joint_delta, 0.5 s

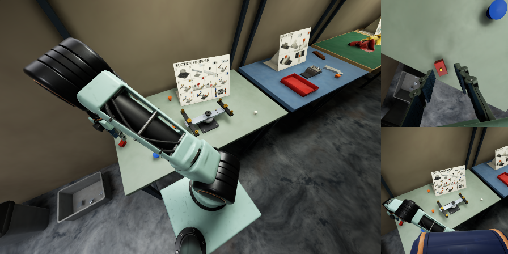R joints -42 48 -14 87 14 48 69, 503 295 91, -1 -1 -100, -72 -69 2, 46. Torso joints 454. Base. Head -27 55. Camera -16 103 719, 51 -26 -82, -46 -89 0

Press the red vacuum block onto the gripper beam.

R504521516483497487470500 E500500
